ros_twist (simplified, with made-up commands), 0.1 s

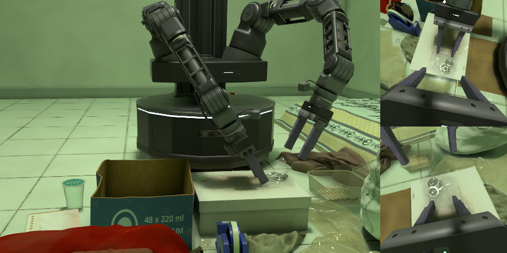R 601 68 118, 1 53 -85, 100 -1 0, 52. L 596 174 192, 0 -43 -90, -100 1 0, 102. Camera 1707 -281 511, -97 12 -21, 12 99 1

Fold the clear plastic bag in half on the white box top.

right_twist: {linear: {x: 0.000, y: 0.000, z: 0.000}, angular: {x: 0.00, y: 0.00, z: 0.00}}
right_gripper: {position: 0.052}
left_twist: {linear: {x: 0.025, y: -0.023, z: -0.003}, angular: {x: -0.26, y: -0.05, z: 0.09}}
left_gripper: {position: 0.062}
